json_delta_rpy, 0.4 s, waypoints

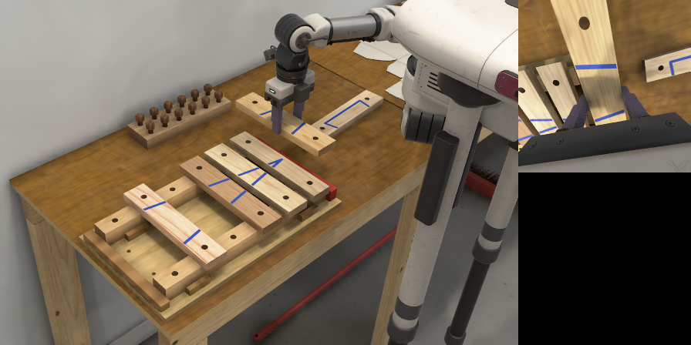R 570 38 101, 0 0 -100, 2 -100 0, 57. Base. Camera -292 1008 994, 54 -56 -63, -69 -72 4

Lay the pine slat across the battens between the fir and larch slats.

{"arm": {"position": {"x": -34.3, "y": 149.5, "z": 12.9}, "rotation": {"roll": 0.1, "pitch": 0.3, "yaw": -0.6}, "grip": 0.42}, "base": {"forward": -0.1, "left": 0.1, "turn_left": 0.0}}
